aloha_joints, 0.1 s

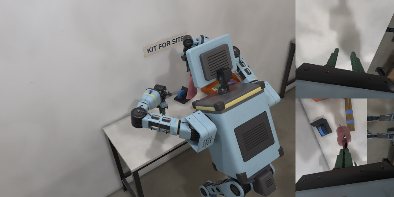R joints 151 10 -89 62 -62 111 -36, 516 -57 406, -1 0 -100, -100 -7 1, 3. L joints 128 47 -96 109 -83 90 -33, 484 221 148, 1 1 -100, -100 8 -1, 37. Torso joints 400. Base. Camera -693 854 1213, 75 -34 -56, -49 -86 -13
[2.241, 0.818, -1.680, 1.899, -1.446, 1.567, -0.575, 0.34, 2.628, 0.179, -1.558, 1.088, -1.088, 1.929, -0.636, 0.03, 0.400, 0.000, 0.000, 0.000]

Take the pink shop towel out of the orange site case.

[2.241, 0.818, -1.680, 1.900, -1.446, 1.567, -0.574, 0.34, 2.628, 0.179, -1.558, 1.089, -1.088, 1.929, -0.635, 0.05, 0.400, -0.002, 0.036, 0.000]
